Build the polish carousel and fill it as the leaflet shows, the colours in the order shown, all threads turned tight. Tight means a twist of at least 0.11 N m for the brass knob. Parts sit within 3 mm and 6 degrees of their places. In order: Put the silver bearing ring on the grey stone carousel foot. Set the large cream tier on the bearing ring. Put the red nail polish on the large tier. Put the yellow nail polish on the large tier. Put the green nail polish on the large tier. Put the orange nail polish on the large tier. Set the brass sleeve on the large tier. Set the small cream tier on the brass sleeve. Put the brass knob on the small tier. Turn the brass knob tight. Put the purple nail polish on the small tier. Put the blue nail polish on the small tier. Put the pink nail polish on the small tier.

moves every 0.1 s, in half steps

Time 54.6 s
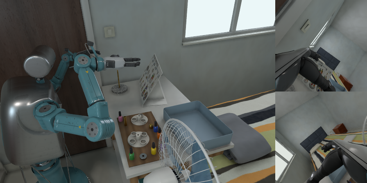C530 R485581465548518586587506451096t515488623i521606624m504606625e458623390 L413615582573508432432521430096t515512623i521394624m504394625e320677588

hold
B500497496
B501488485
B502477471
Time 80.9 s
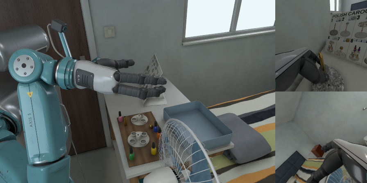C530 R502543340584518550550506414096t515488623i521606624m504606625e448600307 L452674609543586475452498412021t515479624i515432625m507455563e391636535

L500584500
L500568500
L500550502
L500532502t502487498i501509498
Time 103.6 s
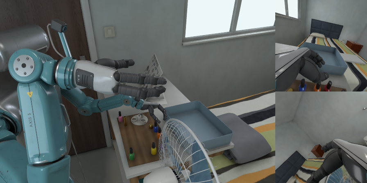C530 R502543339585518550550506414096t515488623i521606624m504606625e448600307 L526668456547561436420500440028t515475625i524432625m506431625e415662487

L498540474e494504498
L499550468e494502500
L501550470e496502500
L502542474498500498500e500500498
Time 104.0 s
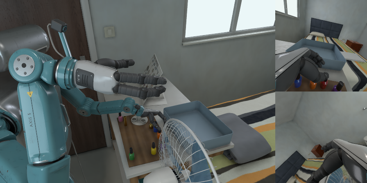C530 R502543340585518550550506414096t515488623i521606624m504606625e448600307 L526677450547561436420500440028t515475625i524432625m506431625e415662486

L504534482
L504526488t500496500i500502500m500503500
L504522490t500494500i500505500m500505500
L504518492t500494500m500505500e506496502
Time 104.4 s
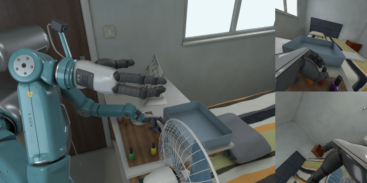C530 R502543340585518550550506414096t515488623i521606624m504606625e448600307 L527684447548560436420500440025t515473625i524433625m506433625e415662484

L502510496t500495500i500505500m500505500e506496508
Lt500495500i500505500m500505500e504498506
L500500500t500495500i500505500m500505500
Lt500499500i500505500m500502500
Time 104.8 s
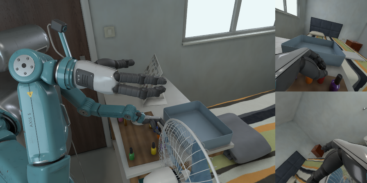C530 R502543340585518550550506414096t515488623i521606624m504606625e448600307 L527685446548560436420500440012t515467625i524440625m506439626e416662486

Li500505500m500500499
Lt500493498i499502499m500503499
Lt501487496i499502498m500505498
hold
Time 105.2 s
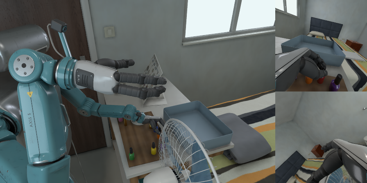C530 R502543340585518550550506414096t515488623i521606624m504606625e448600307 L527685446548560436420500440011t515467625i524442626m507440625e416662486

Li499504499
Lt501490497m499505498
Lm499506498
L500492500
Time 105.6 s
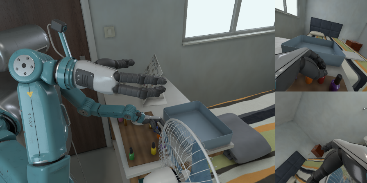C530 R502543340585518550550506414096t515488623i521606624m504606625e448600307 L527685446548560436420500440010t515465624i523441626m506440625e416662486

L500478500
L500456502t501489497
L500436500i499505498
L500424502m500506497
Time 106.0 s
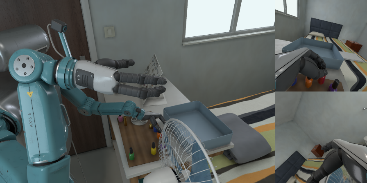C530 R502543340584518550550506414096t515488623i521606624m504606625e448600307 L527679446548560436420500440010t516465624i523441626m506440626e417661487

L498420506
L492422516t500488496
L483428530500496500500
L471440552500488500500
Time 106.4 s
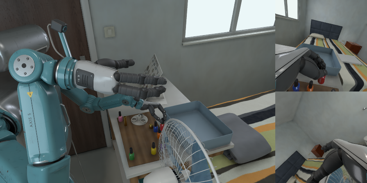C530 R502543340584518550550506414096t515488623i521606624m504606625e448600307 L526661449549560437420500439009t515465624i523441625m506440625e419659490

L457454575500480500500e469504537
L446470589500478502500t501487496i500506498m500507497
L444480597500476500500
L444486599500476500500
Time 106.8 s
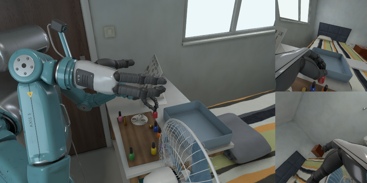C530 R502543340584518550550506414096t515488623i521606624m504606625e448600307 L516653467558560445431500428009t516465624i524442625m507440625e410661498

L444486599500476500500t500487496
L442486599500476502500e443496541
L442488599500476500500e443494541
L444490599500476500500e441494537
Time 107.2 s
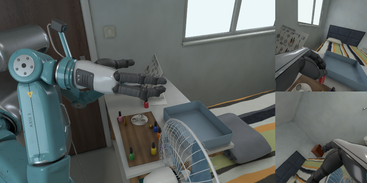C530 R502543340584518550550506414096t515488623i521606624m504606625e448600307 L504650488566560455444500417009t516465624i524442625m507440625e398660506

L444492599500476500500e441492529
L444494599500476502500e440490525
L444496599500476500500e440492519
L444500599502476500500e442492515
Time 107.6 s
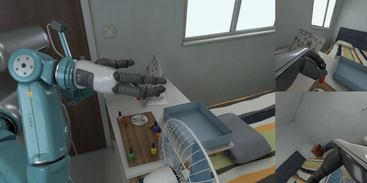C530 R502543340584518550550506414096t515488623i521606624m504606625e448600307 L494649507572560466457499410009t516465624i524442625m507440625e385659512

L444504599502474500500e444492511
L444504597500474500500
L444506597500476500500
L444512599500476502500
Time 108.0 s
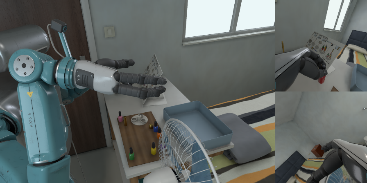C530 R502543340584518550550506414096t515488623i521606624m504606625e448600307 L481649531577560481476500403009t516465624i524442625m507440625e373657513

L444516599500476502500
L446518597500474500500e462494493
L446520595502474500500e466492495
L446522595502476500500
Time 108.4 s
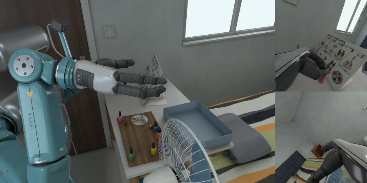C530 R502543340584518550550506414096t515488623i521606624m504606625e448600307 L469653552579561495493500400009t515465625i524442625m507440625e365656512

L444524595500476500500
L446526595500476500500
L446528595500476500500
L446528595500476500500e496496504
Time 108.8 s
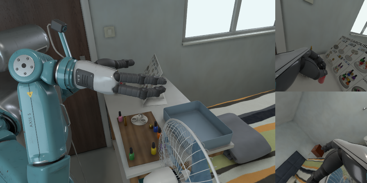C530 R502543340584518550550506414096t515488623i521606624m504606625e448600307 L459658570579561506508500400009t515465625i524442625m507440625e362655511

L446528595500476500500e498494508
L448528595502476502500e504494510
L448530595502478502500e510494512
L453532585500478500500e514498510
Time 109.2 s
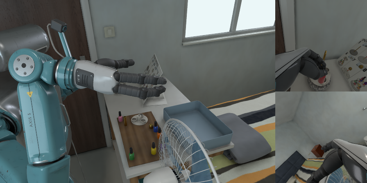C530 R502543340584518550550506414096t515488623i521606624m504606625e448600307 L446665593577561521526500403009t515465625i524442625m507440625e362654513

L461536569500480500500e518504506
L473534548502484500500t501487496m499508497e518506502
L488526524e512506498
L496518508
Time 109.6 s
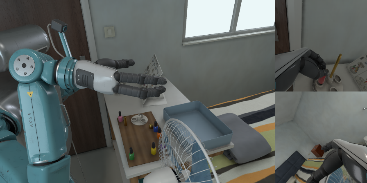C530 R502543340584518550550506414096t515488623i521606624m504606625e448600307 L440671604574561529536500407009t516465625i524442625m507440625e365654514

L500510502
L500504500
hold
hold
hold
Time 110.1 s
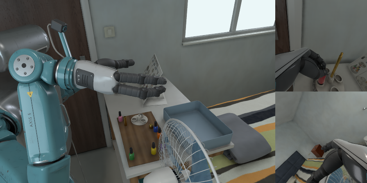C530 R502543340585518550550506414096t515488623i521606624m504606625e448600307 L440673605574561529536500407009t516465625i524442625m506441625e365655514

L504502500502500504500
L506504498504500506500
L506506498506500506500
L504508500506500506500
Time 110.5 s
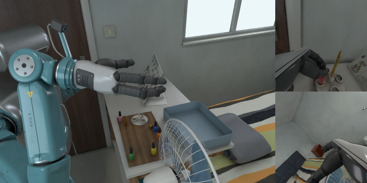C530 R502543340584518550550506414096t515488623i521606624m504606625e448600307 L441674605572562530536503407009t516465625i524442625m506441625e366655513

L502510500
L500512500
L500512500
L500512500
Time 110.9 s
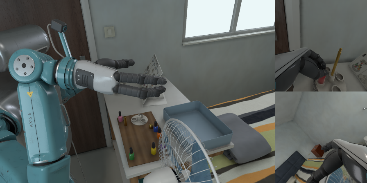C530 R502543340584518550550506414096t515488623i521606624m504606625e448600307 L441676605571563531536506407009t516465625i524442625m506441625e367656513

L500510500
L500510500
hold
hold
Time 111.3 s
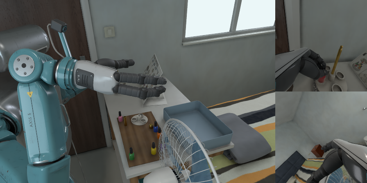C530 R502543340585518550550506414096t515488623i521606624m504606625e448600307 L441678605571563531536506407009t516465625i524442625m506441625e368656512

hold
Lt500493498i499503499m500504498
L500500500t499500500i500501500m500501500
Lt500501500i500499500m500499500
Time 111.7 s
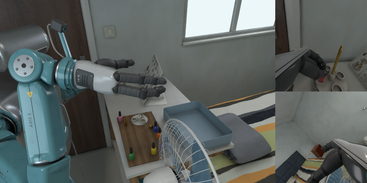C530 R502543339585518550550506414096t515488623i521606624m504606625e448600307 L441678605571563531536506407011t516467625i524441625m506440625e368656512

Lt500501500i500498500m500498500
Lt500501500i500497500m500497500
Lt500502500i500497500m500497500
Lt500505500i500495500m500495500
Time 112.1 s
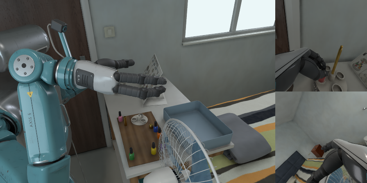C530 R502543340585518550550506414096t515488623i521606624m504606625e448600307 L441678605571563531536506407016t516469625i524438625m506437625e368656512

Li500497500m500497500
hold
L500492500i499499500
L500478500t499500499
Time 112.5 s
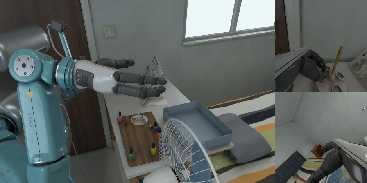C530 R502543340585518550550506414096t515488623i521606624m504606625e448600307 L441677605571563531536506407023t516472625i524435625m506434625e368656512

L500458498
L502440494
L510432484500502500500t500503500i500497500m500497500e490484516
L519436470500506500500e490486514
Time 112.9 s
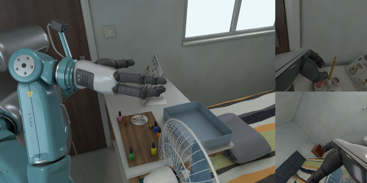C530 R502543340584518550550506414096t515488623i521606624m504606625e448600307 L443664602571563531535506407026t515473624i523433625m506433625e366654515

L531452449500512500500e490494504
L543474427498518500500e490504492
L549494413498522500500e492508484
L554506407498524500500e494512478
